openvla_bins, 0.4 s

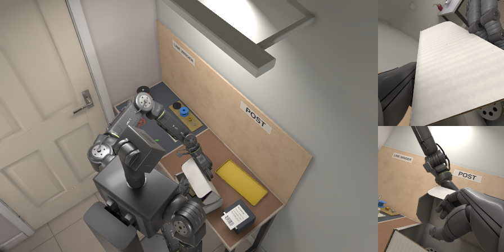R -33 280 1664, 20 -31 93, 51 -77 -37, 26, tips 13 19 105, 20 60 105, 5 54 104, -8 33 55, -18 33 50. L 80 229 1692, 23 55 81, -55 -61 57, 81, tips 8 8 103, 22 -95 100, 5 -87 105, -8 -33 56, -18 -33 50. Base. Camera 1644, -1 -59 -81

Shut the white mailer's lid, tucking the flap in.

118 139 119 127 132 123 110 128 128 128 128 128 128 128 130 128 128 128 128 128 128 128 156 89 126 128 130 130 227 126 122 129 127 144 132 128 132 128 128 128 128 128 128 128 128 128 128
